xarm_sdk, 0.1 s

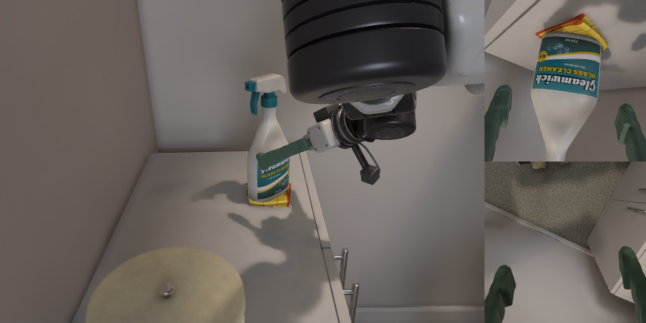R 431 51 1172, 0 0 -100, 0 100 0, 124. L 599 395 930, 82 6 -57, -7 100 0, 124. Camera 40 877 1298, 74 -49 -47, -56 -82 -3
right.set_servo_cartesian([430.5, 51.4, 1172.2, 180.0, 0.0, -180.0])
right.set_gripper_position(850)
left.set_servo_cartesian([598.7, 395.0, 930.4, 179.5, 55.1, -176.4])
left.set_gripper_position(847)

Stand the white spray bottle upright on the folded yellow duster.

right.set_servo_cartesian([430.6, 51.4, 1172.2, 180.0, 0.1, -180.0])
left.set_servo_cartesian([573.9, 393.8, 947.4, 179.5, 55.0, -176.3])
